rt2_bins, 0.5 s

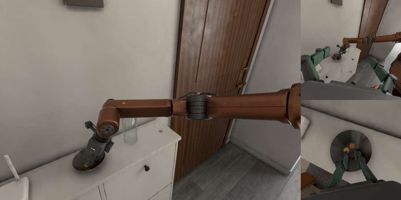R 748 -342 28, 44 -6 -90, -14 -99 0, 22. L 590 71 438, -2 -96 -26, -98 7 -17, 138. Camera 413 71 574, 15 -88 -46, -98 -17 0

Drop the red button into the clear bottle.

0 127 127 151 128 128 126 224 128 128 128 128 128 128 0
